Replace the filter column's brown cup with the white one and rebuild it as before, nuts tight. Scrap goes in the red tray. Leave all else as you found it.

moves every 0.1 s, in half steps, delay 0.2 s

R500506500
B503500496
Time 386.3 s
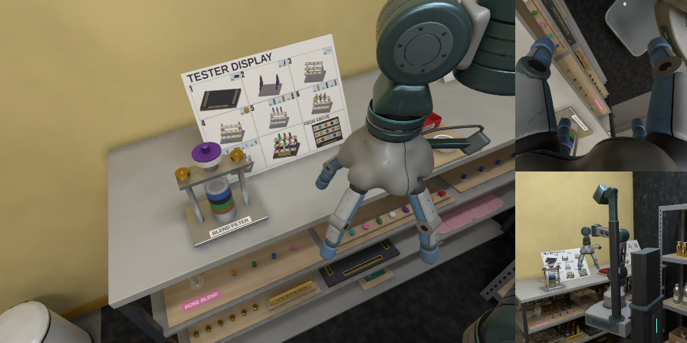C543 R534590317500600500424500435160t500407658i593500658m500593658r407500658e585534270

B510500485
B520499469
R499506504 B530499454
R501506504 B537498444
B542498436
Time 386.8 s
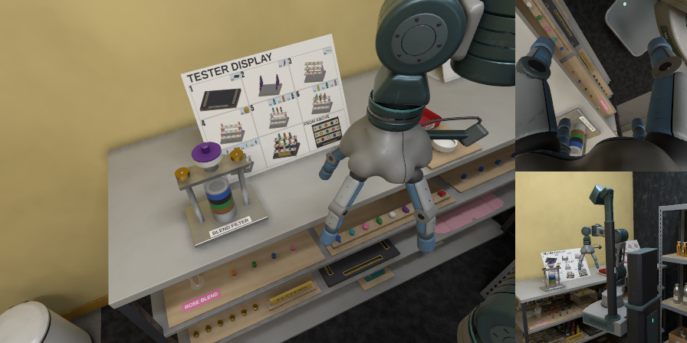C543 R537589326500600500419500442160t500407658i593500658m500593658r407500658e583534275

B546497431
B547497431
B546497433
B542497439
B536498447
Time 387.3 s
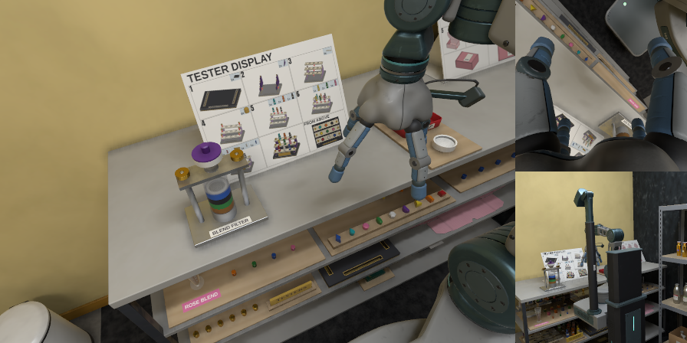C543 R550590353500600500406500465160t500407658i593500658m500593658r407500658e581534292

B528499460
B519499473
B509499486
R500504498
hold
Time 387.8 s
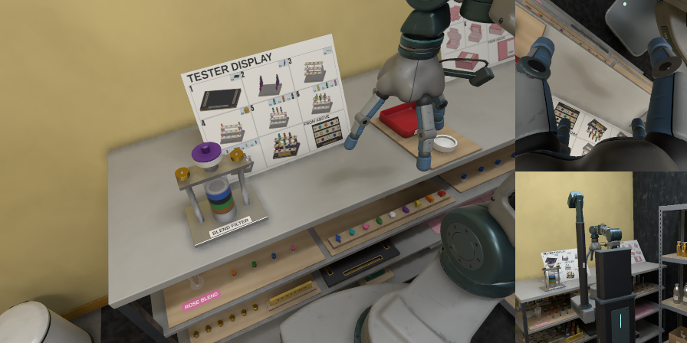C543 R559590366500600500402500478160t500407658i593500658m500593658r407500658e582534301

R498504500
hold
hold
R499498504500502500500t500502500i498500500m500498500r502500500e520500497 B500500500
R492492499500504500500t500512500i488500500m500488500r512500500e529496493
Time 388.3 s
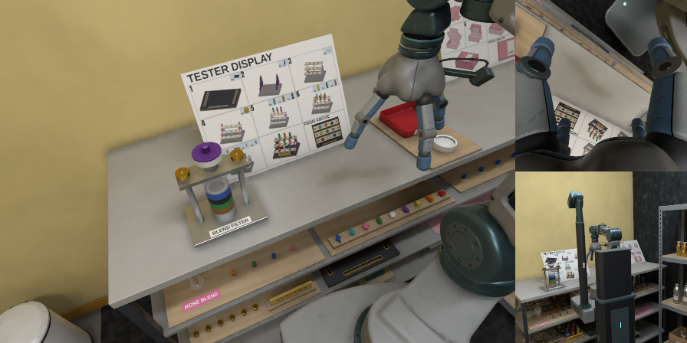C543 R559590366500600500402500478160t500407658i593500658m500593658r407500658e582534301

R470484481500508500500e521498492
R442476471502514500500t500511499i489500499m500489499r511500499
R422476469500518500500t500511499i490500499m500490499r510500499
R413480464500520500500t500512500i489500500m500489500r511500500
R406482461500520500500t500513500i488500500m500488500r512500500
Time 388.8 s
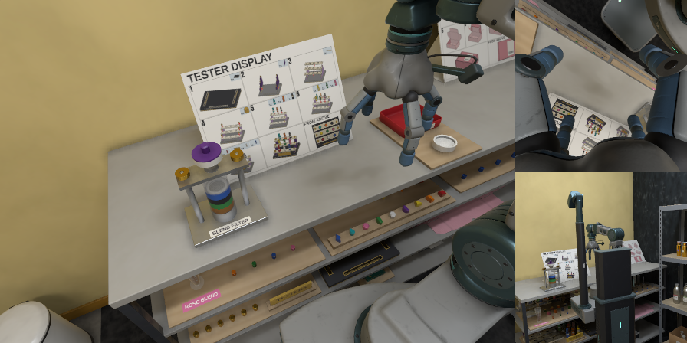C543 R548585361500600500401500488136t500423657i578500657m500578657r422500657e586534301

R402484462500520500500t500513500i488500500m500488500r512500500
R402486460498520502500t500512500i488500500m500488500r512500500
R400486460498520502500t500512500i488500500m500488500r512500500
R402488460498520500500t500511500i488500500m500488500r512500500
R402488460500520500500t500505500i489500500m500489500r511500500e442500538
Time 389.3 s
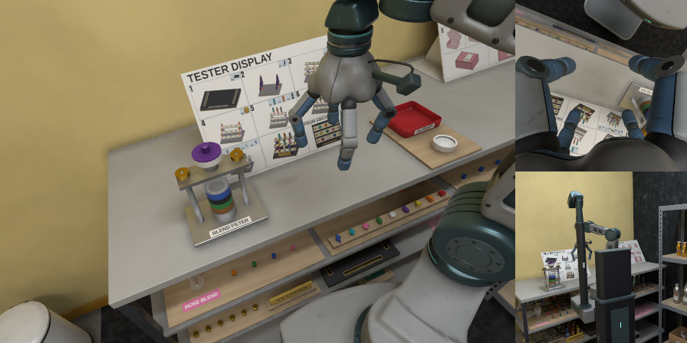C543 R523580351500600500400500507098t500443657i560500658m500560658r440500658e580534311

R402490460500520502500t500503500i495500500m500495500r505500500
R403490458500518502500
R400490460498518502500t500508499i490500498m500490498r510500498
R402488460498520500500t500501500i498500500m500498500r502500500
R410488463498518500500
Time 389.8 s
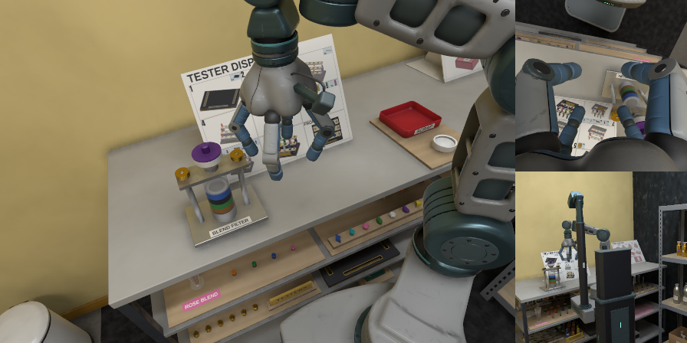C543 R497576341500600501403500525079t500452657i550500657m500550657r450500657e563534321

R417492467500516502500
R435496475500512502500
R459496483500508502500
R478498492
hold
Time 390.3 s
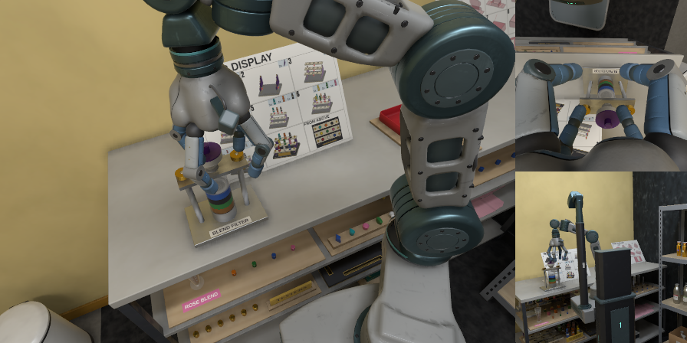C543 R478573333500600500407500537079t500451657i549500658m500549658r451500658e544536325

R500502498500500500500
hold
R500504500
R497504509
R491506520
R481512542
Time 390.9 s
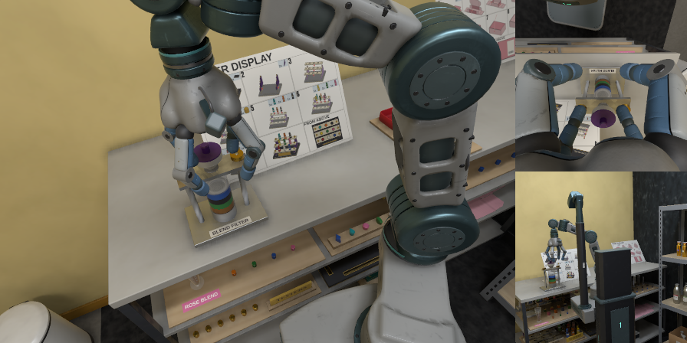C543 R477573333500600500407500538079t500451657i549500658m500549658r451500658e543536325

R468518564
R461522582
R458526586
R467536569e460522529
R481544542
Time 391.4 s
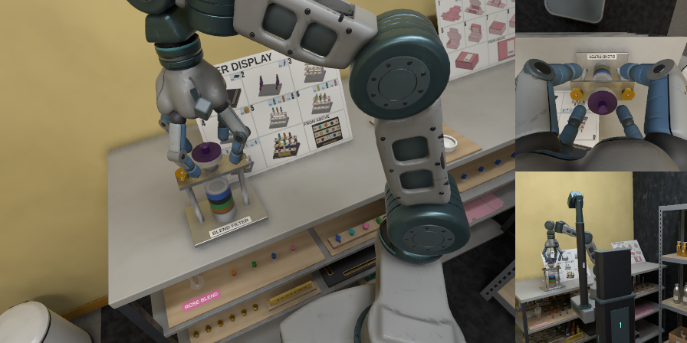C543 R468577350500600500407500538079t500451657i549500658m500549658r451500658e533539331

R495542517
R499534504
R500522500
R502510500
hold
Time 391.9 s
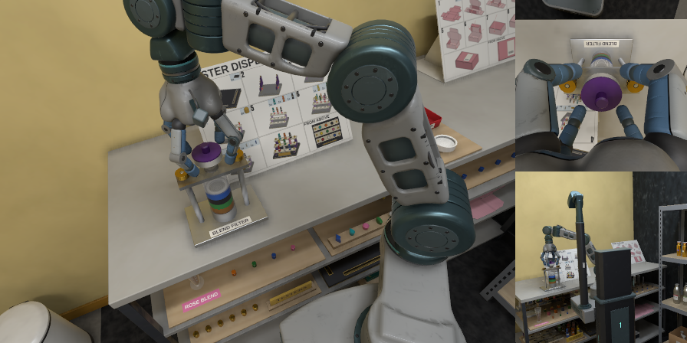C543 R466586355500600500407500538079t500451657i549500658m500549658r451500658e532541333

R500502500
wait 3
R500504500
hold
hold
Rt500501500i499500500m500499500r501500500
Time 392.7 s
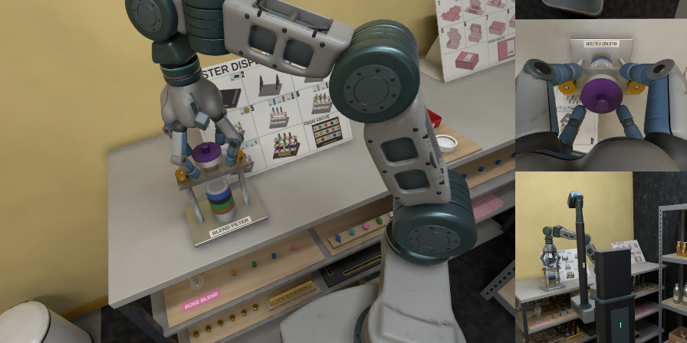C543 R466587355500600500407500538079t500451657i549500658m500549658r451500658e532541333

Rt500505500i495500500m500495500r505500500
R498502498498500500500t500511500i489500500m500489500r511500500
Rt500512500i488500500m500488500r512500500
Rt500512500i488500500m500488500r512500500
Rt500502499i496500499m500496499r504500499
Rt500504498i493500497m500493497r507500497
Rt500507497i489500496m500488496r512500496
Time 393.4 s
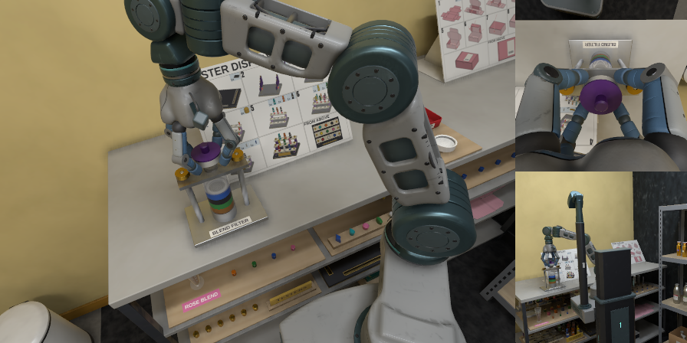C543 R466587355500600499407500538054t500464658i537500658m500537658r463500658e531541333

R502500500
R502492500
R500482500
R500472500500502500500
R498466500500506500500
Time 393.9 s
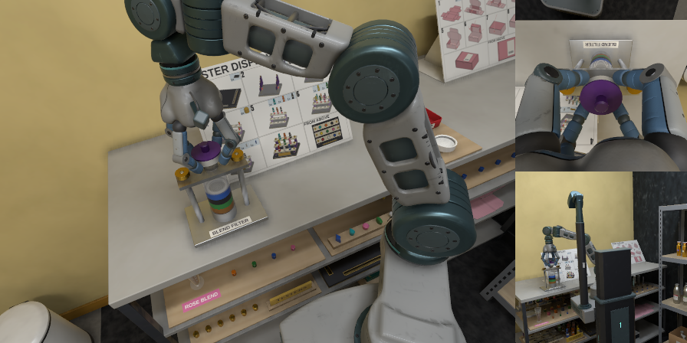C543 R466585355500600499407500538053t500464657i536500657m500536657r464500657e531541333

R493464505500516500500
R481468509500524500500
R468482516500530500500
R455498522500534500500
R444516530502536500500
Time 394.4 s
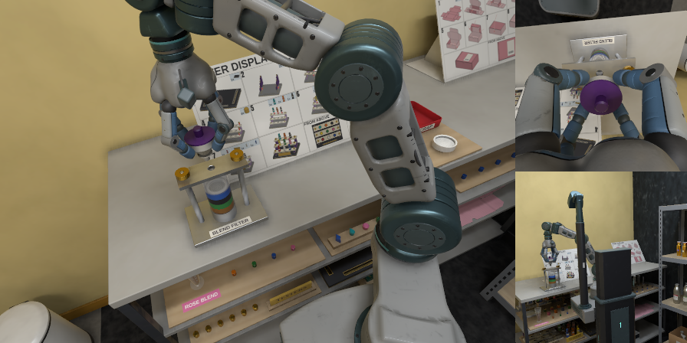C543 R463576357500600499413500550053t500464657i536500657m500536657r464500657e524542336

R439530533502536498500
R435542533500536500500
R437550533500536502500
R444558530500536500500
R453564524502534500500
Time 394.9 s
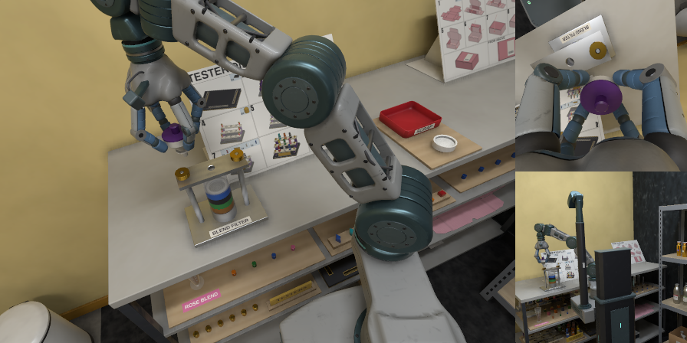C543 R447583365500600499434501576053t500464657i536500657m500536657r464500657e507548341

R461572519502534502500
R470576515500536502500
R478580512500536502500
R483584509502534500500
R491582508502534500500
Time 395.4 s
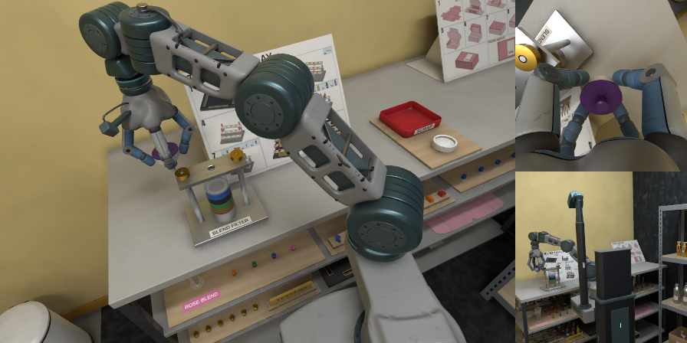C543 R436601370500600499463501593053t500464657i536500657m500536657r464500657e501554344

R495578505500532502500e507506505
R496566501500522502500e505502503
R500550498500512502500e506498499
R500534498500506502500
R502520500
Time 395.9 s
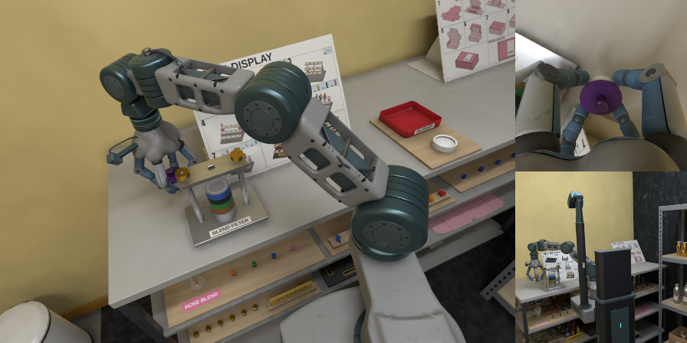C543 R434620372500600500488500599053t500464657i536500657m500536657r464500657e501556344

R502510502
R500504500
hold
hold
Rt500503499i495500498m500494498r506500498
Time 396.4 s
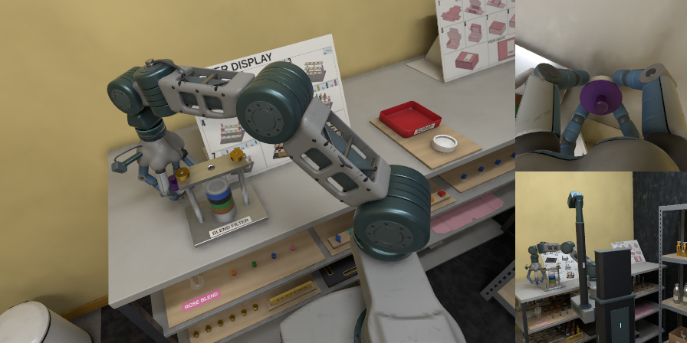C543 R434624372500600500490500599054t500464657i537500657m500537657r463500657e501556344

Rt500501500i501500500m500500499r501500500
Rt500498500i502500500m500502500r498500500
Rt500496500i504500500m500504500r496500500
Rt500490500i509500500m500509500r490500500
Ri509500500m500509500
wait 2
R500494500
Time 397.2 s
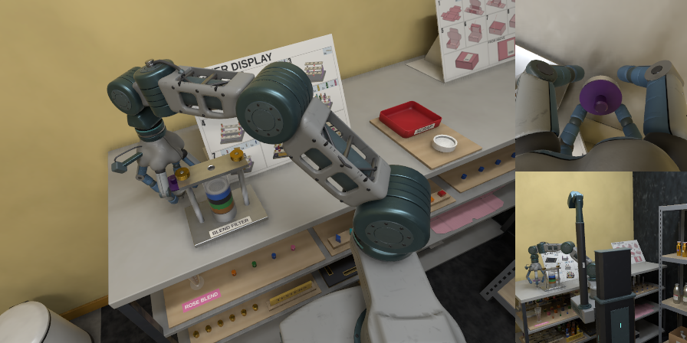C543 R434624372500600500490500599074t500453657i546500657m500547657r453500657e501556345

R500482500
R500464500
R502444500
R502436500500496498500t500511500i489500500m500489500r512500500
R502440500500488498500
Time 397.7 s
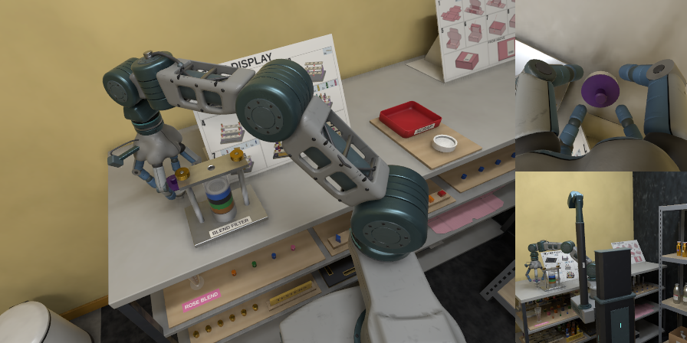C543 R434616372499600500490500599075t500453657i547500657m500548657r453500657e501554344

R502450500500480500500t500511500i489500500m500489500r512500500
R504456499500480500500t500500501i499500500m500499500r502500499
R506460499500480500500t500503499i494500498m500494498r506500498
R506462499500480500500t500504500i496500500m500496500r504500500e480434445
R508464499500480500500i497500501m500497501r503500501e470426422
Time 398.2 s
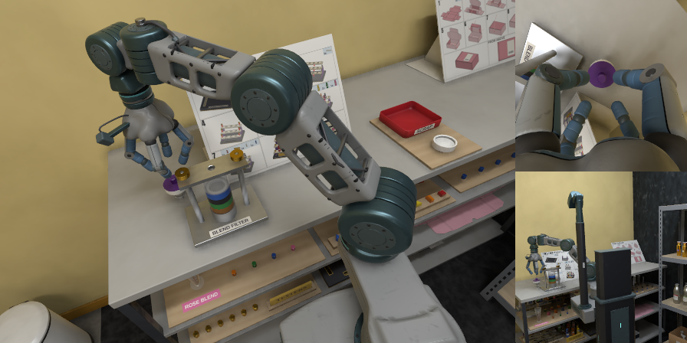C543 R435602372500600500474500597053t500464657i536500657m500536657r465500657e500550343

R512468488500478498500i498500501m500498501r501500501e468442410
R522470486500478500500t500501500i498500500m500498500r502500500e476466421
R524472488500478500500i499500500m500499500r501500500e492484451
R527474489500474500500t500502499i497500499m500497499r503500499e513490480
R537470494500468498500t500500501i499500500m500499500r499500500e529488491
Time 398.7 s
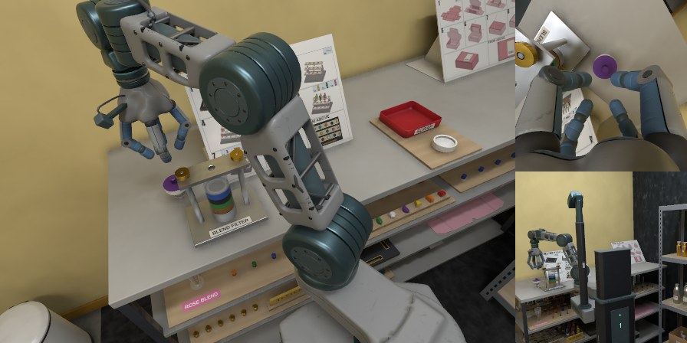C543 R438592371499600500457500590044t500468657i532500657m500532657r469500657e494539328

R549464492500464500500
R558474486500462500500t500499501i501500501
R568486484500462500500
R576496483500462498500
R584504482500462498500
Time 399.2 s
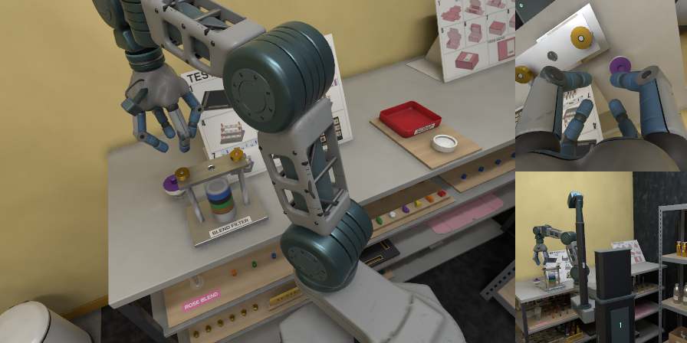C543 R451585368499600500430499572044t500468658i532500658m500531657r468500657e507535323

R588510479500462500500
R588512479498464500500
R580510480498468498500
R560510486498474498500
R539508491500484498500
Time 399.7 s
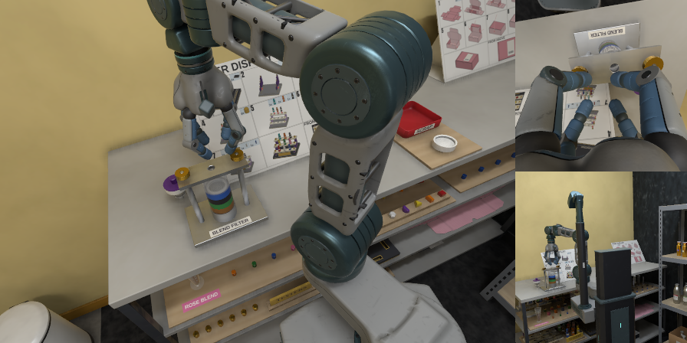C543 R473586362499600500411499545044t500468658i532500658m500531657r468500657e527534314

R519504495500492498500
R508504499
hold
hold
hold
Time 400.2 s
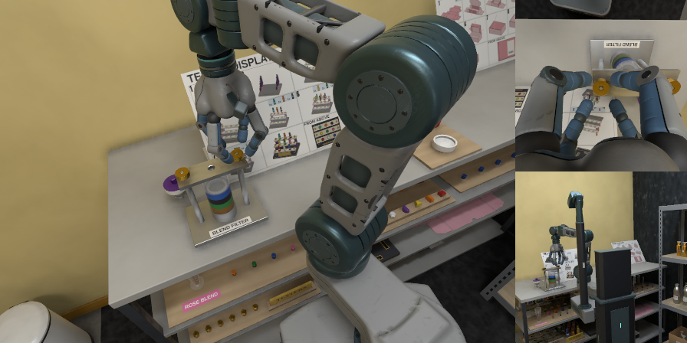C543 R479587361500600500407500537044t500468658i532500658m500531657r468500657e531534312

R500504500
R500510500
R500512500
R500512500
R500514500
R500514502e487500486
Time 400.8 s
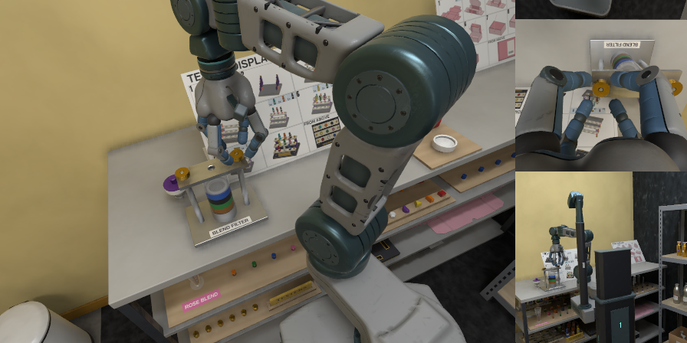C543 R479589361500600500407500537044t500468658i532500658m500531657r468500657e531534312

R500514500e480500477
R500512498e487500484
R500512500
R502512502
R500502500
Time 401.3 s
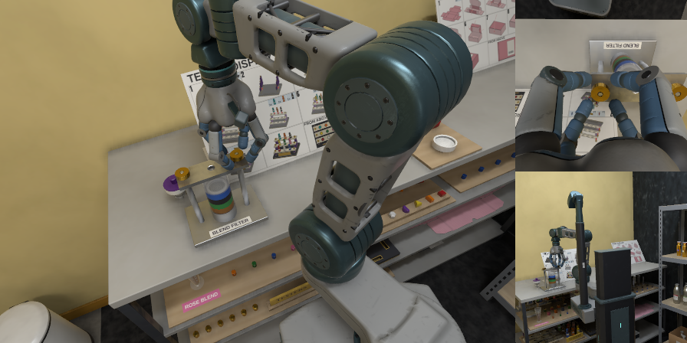C543 R479592361500600500407500537044t500468658i532500658m500531657r468500657e528534309

hold
hold
hold
hold
hold
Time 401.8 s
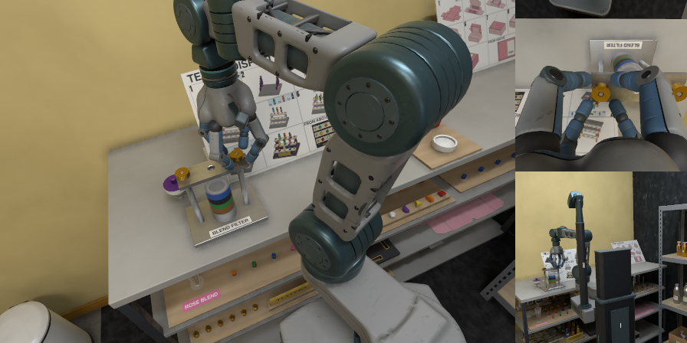C543 R479592361500600500407500537044t500468658i532500658m500531657r468500657e529534309

R500502500t500504500i496500500m500496501r504500501
R500500500t500504498i496500498m500497499r503500499
Rt500508497i489500496m500490497r510500497
Rt500512495i483500493m500484493r516500493
Rt500502501i499500501m500498501r502500501
Rt500502503i503500503m500500503r501500503
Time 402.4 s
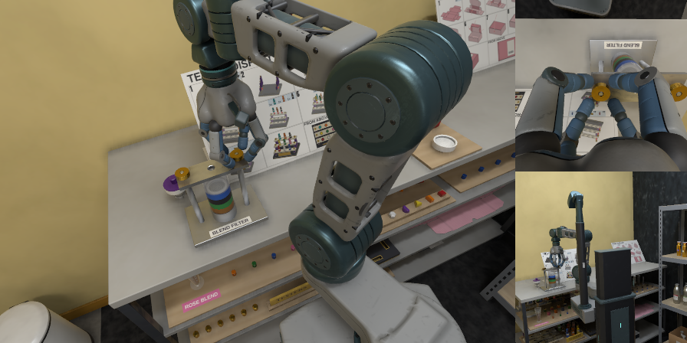C543 R479591361500600500407500537030t500475656i524500655m500525656r475500656e529534309

Rt500499500i498500500m500498500r502500500
Rt500508496i486500494m500487494r513500494
Rt500509495i485500493m500486493r514500493
R500502500500496502500t500506498i491500496m500491496r509500496
R500500500500476502500
R500500500500452500500
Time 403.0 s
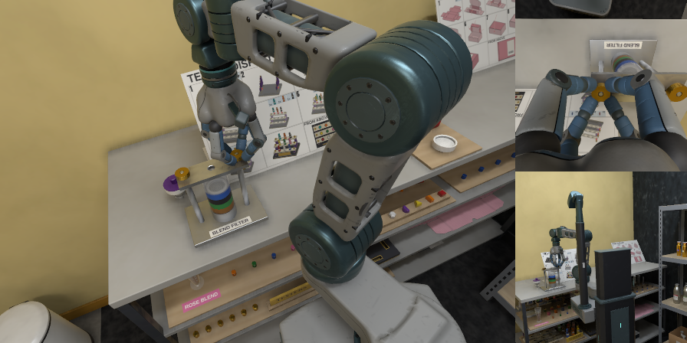C543 R479592361500600500407500537022t500478656i521500655m500520655r480500655e529534309

R500502500500422500500i491500496
R500502500500398500500i490500496m500491496r510500496
R500502500500388500500t500507497i488500495m500489495r512500495
R500502500500386500500t500508496i486500493m500487493r514500493
R500502500502388500500t500509496i485500493m500486493e514500512
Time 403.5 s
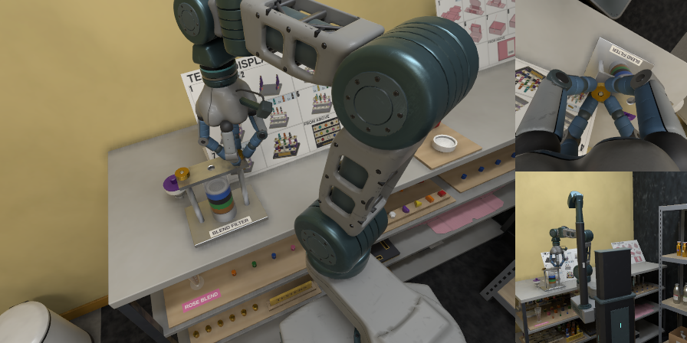C543 R479591361500600499403500474022t500478656i521500656m500520656r479500656e532534313

R500502500502388502500
R500502500500384502500i484500492
R500502502500384500500
R500502502500386500500e510498510
R500502502502390502500
